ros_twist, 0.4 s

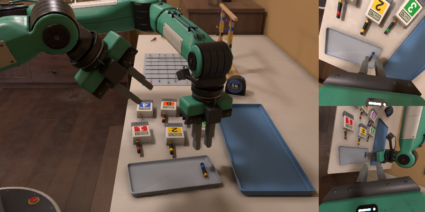R 614 344 236, 8 71 -70, 8 70 71, 26. L 649 490 76, -2 0 -100, 25 97 -1, 20. Camera 1109 34 506, -72 52 -46, 58 81 0

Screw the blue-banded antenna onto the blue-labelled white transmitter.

right_twist: {linear: {x: 0.000, y: 0.000, z: 0.000}, angular: {x: 0.00, y: 0.00, z: 0.00}}
right_gripper: {position: 0.026}
left_twist: {linear: {x: 0.063, y: -0.027, z: -0.076}, angular: {x: 0.01, y: 0.00, z: -0.62}}
left_gripper: {position: 0.020}
